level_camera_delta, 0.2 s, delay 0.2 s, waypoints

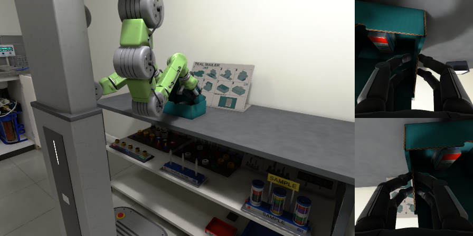R 97 293 1186, 40 74 54, -78 -4 62, 0, tips 19 -7 145, 18 5 146, -18 6 146, -18 -6 146. L -63 296 1305, 39 74 54, -83 3 56, 11, tips 18 15 147, 18 -12 146, -18 -13 146, -18 13 146. Base. Camera 421, 0 34 94, 100 0 0

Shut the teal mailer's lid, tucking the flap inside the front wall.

R500500500500500501500t500523486i500464473m500465474r500534476 L500499500499500500512t500505500i500494501m500495501r500506501 B500500500
